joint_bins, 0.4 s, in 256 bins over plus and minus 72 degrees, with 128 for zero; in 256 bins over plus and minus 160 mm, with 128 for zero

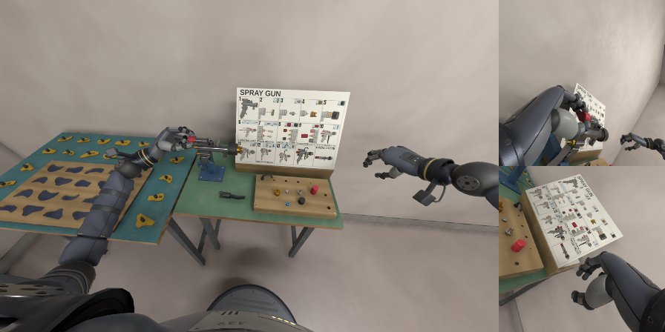R joints 52 85 -62 111 85 -24 -18, 545 -363 972, 41 1 -91, 72 60 34, 30, tips 15 24 125, 24 69 126, 6 69 125, -10 40 66, -22 39 59. L joints 9 38 3 93 138 -53 -16, 530 252 1049, 3 -100 1, -90 -3 -44, 12, tips 15 -33 124, 24 -61 125, 7 -60 125, -10 -40 60, -21 -40 55. Torso joints 684. Base. Camera 128 8 1394, 67 8 -74, 12 -99 0

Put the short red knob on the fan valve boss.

128 129 128 129 128 128 128 80 128 128 128 128 128 128 128 128 128 128 128 128 128 128 128 135 117 133 116 132 108 99 45 126 146 134 129 118 131 128 119 131 128 128 129 128 128 130 128 128 128 128
